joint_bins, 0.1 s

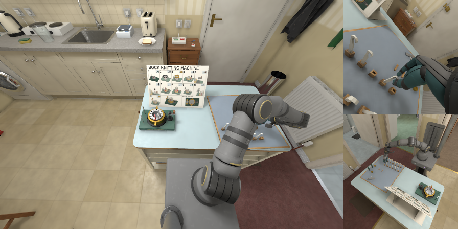R joints 18 50 -55 93 86 68 -108, 400 -357 96, 0 0 -100, 100 6 0, 5, tips 12 27 105, 13 51 105, 5 36 62. Torso joints 535. Base. Camera 13 159 698, 58 1 -81, 2 -100 0

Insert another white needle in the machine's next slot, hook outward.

128 128 128 128 128 128 128 15 128 128 128 128 128 128 128 128 128 128 128 128 128
